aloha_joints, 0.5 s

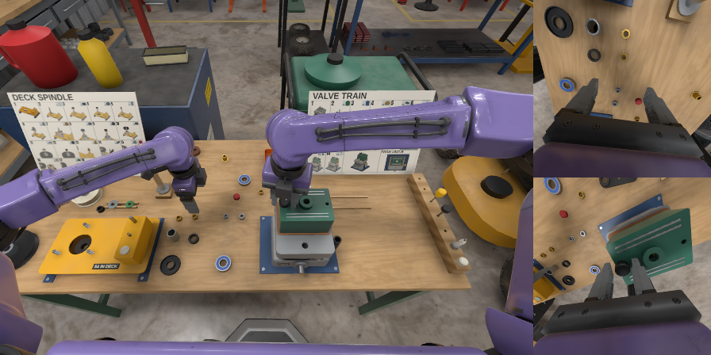R joints 116 26 68 111 -45 -87 -64, 412 -37 238, 0 0 -100, -21 -98 0, 34. L joints 79 53 90 105 -68 -100 -5, 487 212 131, 0 0 -100, 100 2 0, 80. Torso joints 808. Base. Camera 124 1 716, 60 1 -80, 1 -100 0
[1.372, 0.924, 1.572, 1.839, -1.188, -1.748, -0.088, 0.85, 2.032, 0.447, 1.187, 1.943, -0.787, -1.520, -1.123, 0.37, 0.808, 0.000, 0.000, 0.000]

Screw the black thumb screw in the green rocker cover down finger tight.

[1.372, 0.924, 1.572, 1.839, -1.186, -1.749, -0.087, 0.85, 1.798, 0.506, 1.415, 1.943, -0.854, -1.762, -2.272, 0.37, 0.808, 0.000, 0.000, 0.000]
